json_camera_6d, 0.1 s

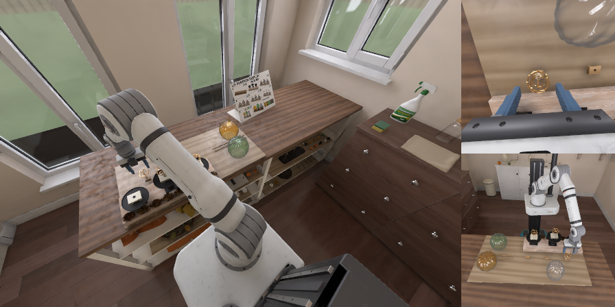R -476 80 819, 0 65 76, 85 -40 34, 64. Base. Head -40 49. Camera 791, 0 -66 -76
{"arm": {"position": [-0.476, 0.080, 0.819], "rotation": [-0.524, -0.650, 0.551, 0.852, -0.396, 0.343], "gripper": 0.064}, "base": [0.000, 0.000, 0.000], "head": [-0.698, 0.856]}

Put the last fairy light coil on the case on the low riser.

{"arm": {"position": [-0.476, 0.082, 0.822], "rotation": [-0.524, -0.648, 0.553, 0.852, -0.395, 0.344], "gripper": 0.064}, "base": [0.000, 0.000, 0.000], "head": [-0.697, 0.856]}
